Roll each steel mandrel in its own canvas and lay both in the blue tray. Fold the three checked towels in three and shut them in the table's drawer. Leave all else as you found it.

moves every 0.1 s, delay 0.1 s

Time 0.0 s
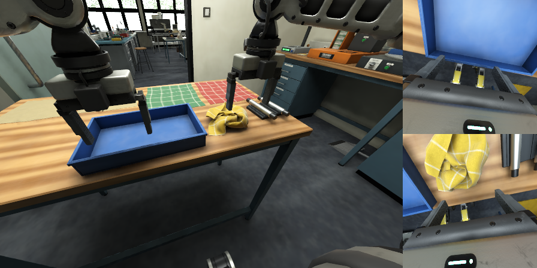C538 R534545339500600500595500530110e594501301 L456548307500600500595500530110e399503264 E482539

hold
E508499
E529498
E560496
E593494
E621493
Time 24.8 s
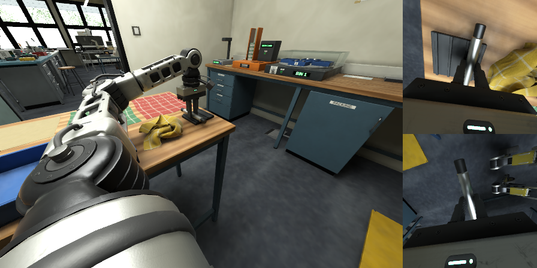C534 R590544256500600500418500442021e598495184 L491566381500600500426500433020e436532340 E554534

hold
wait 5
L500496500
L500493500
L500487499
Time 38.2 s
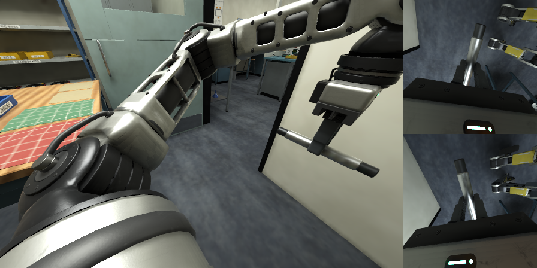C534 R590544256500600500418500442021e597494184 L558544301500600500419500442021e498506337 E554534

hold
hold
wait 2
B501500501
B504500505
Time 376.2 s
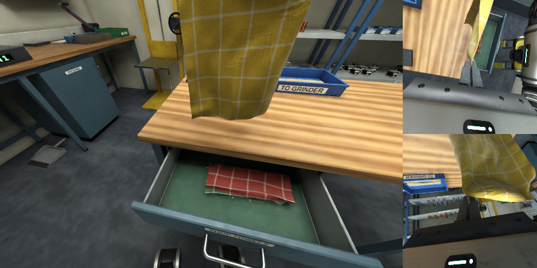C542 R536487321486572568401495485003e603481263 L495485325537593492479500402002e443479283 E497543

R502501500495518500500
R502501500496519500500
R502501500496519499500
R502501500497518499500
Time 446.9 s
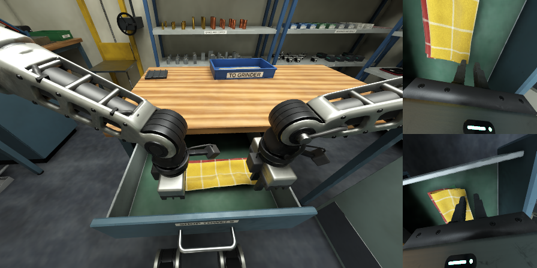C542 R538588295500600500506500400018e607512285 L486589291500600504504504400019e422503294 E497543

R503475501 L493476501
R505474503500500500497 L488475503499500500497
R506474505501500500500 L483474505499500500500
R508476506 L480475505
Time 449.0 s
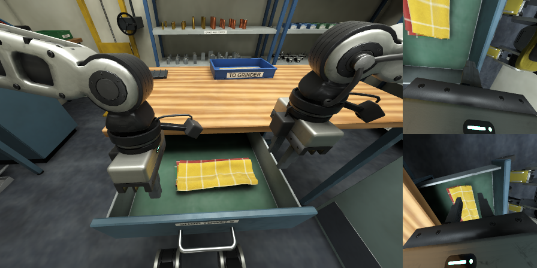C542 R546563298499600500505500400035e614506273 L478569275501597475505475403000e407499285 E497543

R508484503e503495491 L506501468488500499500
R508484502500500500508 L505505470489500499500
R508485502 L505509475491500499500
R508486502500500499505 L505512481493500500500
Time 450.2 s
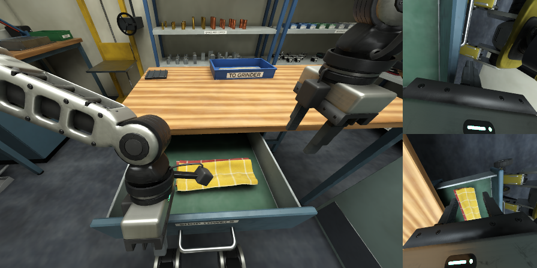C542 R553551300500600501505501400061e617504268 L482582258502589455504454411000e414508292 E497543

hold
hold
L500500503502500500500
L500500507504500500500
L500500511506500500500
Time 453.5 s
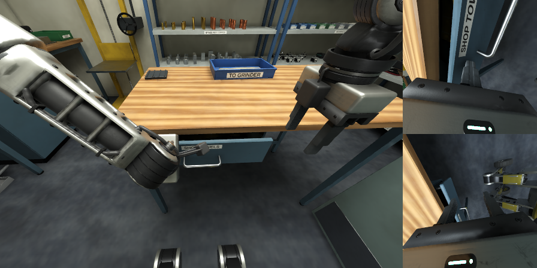C542 R553551300500600501505501400060e617504268 L479586319497573568504568427000e429496293 E497543

L501503510503500500500
hold
hold
hold
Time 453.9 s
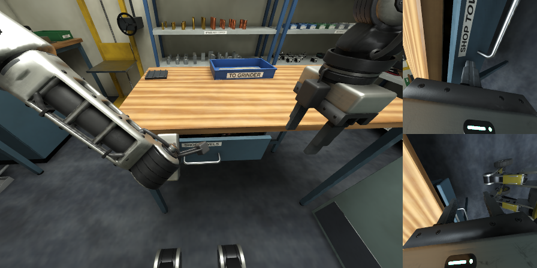C542 R553551300500600501505501400060e617504268 L479586321496570571504571430000e431497294 E497543

L501503504
L501503506
L500503507
L500503507
L500502507
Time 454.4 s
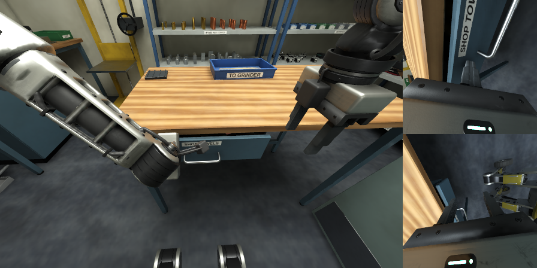C542 R553551300500600501505501400060e617504268 L479586322496570571504571430000e431497294 E497543

L500502508
L500502508
L500502508
L500502507
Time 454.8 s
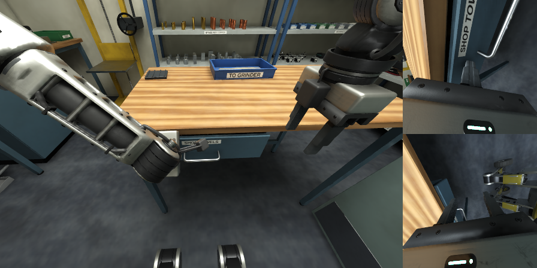C542 R553551300500600501505501400060e617504268 L479586324496571571504571429000e430497294 E497543

L500502507
L500502508
L500502508e496506502
L500502508e493508502
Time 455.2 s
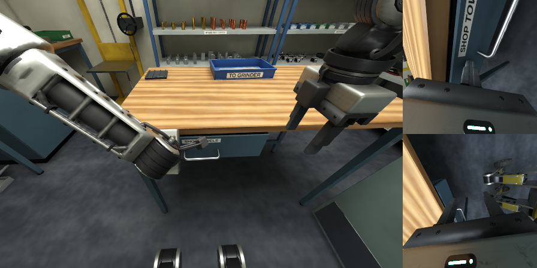C542 R553551300500600501505501400060e617504268 L479586326496571571504571429000e430497294 E497543

L500502508e492509502
L500502508e493509502
L500502507
L501502507
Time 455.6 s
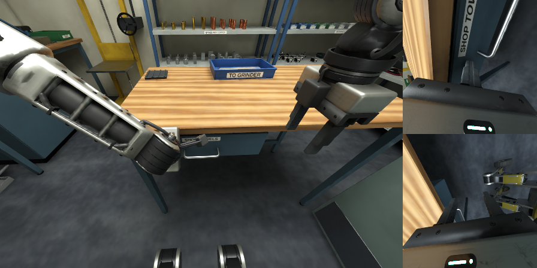C542 R553551300500600501505501400060e617504268 L479586327496571571504571429000e427500294 E497543

hold
hold
L500501502500500500500
R500501501500500500505 L500498496498500500510
L499494486496500500508
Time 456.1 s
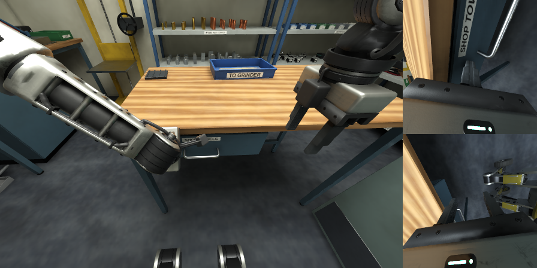C542 R553551300500600501505501400060e617504268 L479586327496571570504570429000e426500294 E497543

R500500499500500500505 L498488480496500499500
L497489475493500499504
R500500500500500500507 L496488477492500500514
L494486479491500500500e487483485
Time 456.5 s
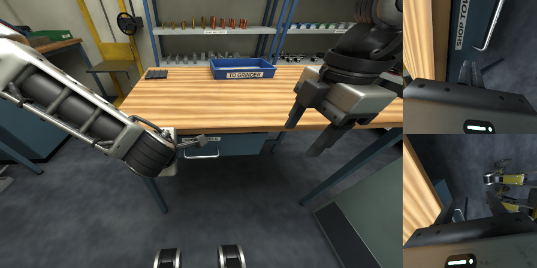C542 R553551300500600501505501400071e617504268 L478582319497576565504565424010e424496291 E497543

R500500500500500500507 L491484481490500500516
L486481482488500500500
R500500500500500500507 L483479482485500499518
L481477482484500499500
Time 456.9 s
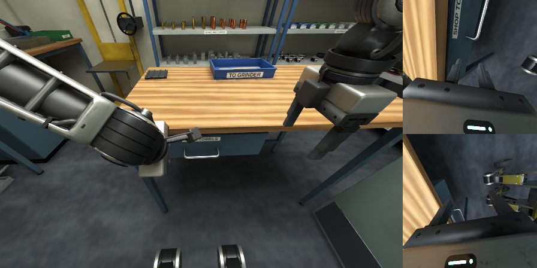C542 R553551300500600501505501400085e617504268 L474575310497585553504553415036e415489283 E497543

R500500500500500500507 L479476483484500499516
L478477485485500500500
R500500500500500500506 L477478486485500500517
L474479487486500500500
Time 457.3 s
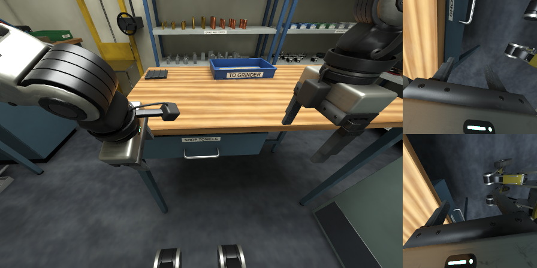C542 R553551300500600501505501400105e617504268 L464564302499596529505529404084e397489268 E497543

R500500500500500500504 L471479488486500500516
L468480488486500499500e477511476
R501500500 L468480489487500499507
L474484492490500500500
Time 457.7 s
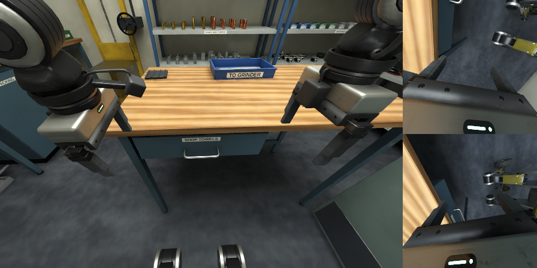C542 R553551300500600501505501400109e617504267 L453556298500599511505511401103e389493260 E497543

L482490495493500501500
R500500500 L490495498
hold
L500500500
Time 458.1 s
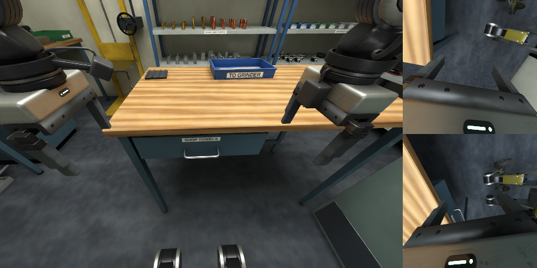C542 R553551300500600501505501400109e617504267 L445551295501600500505500400110e384496255 E497543

hold
hold
hold
hold
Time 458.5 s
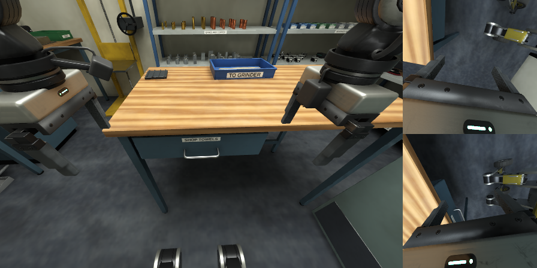C542 R553551300500600501505501400109e617504267 L445551295500600501505501400110e384496256 E497543

hold
hold
hold
hold
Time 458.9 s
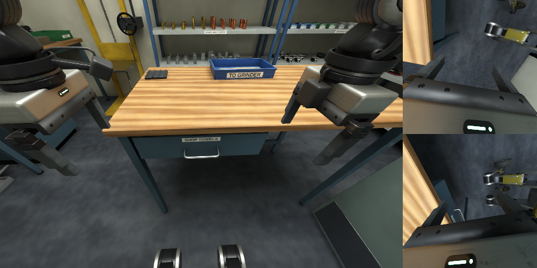C542 R553551300500600501505501400109e617504267 L445551295500600501505501400110e384496256 E497543

hold
hold
hold
hold
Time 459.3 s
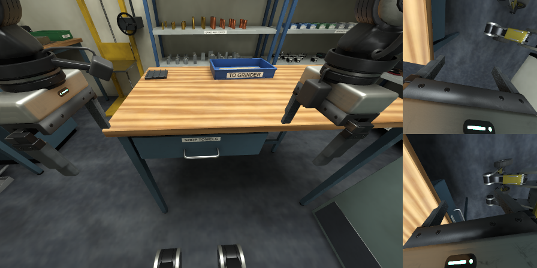C542 R553551300500600501505501400109e617504267 L445551295500600501505501400110e384496256 E497543

done
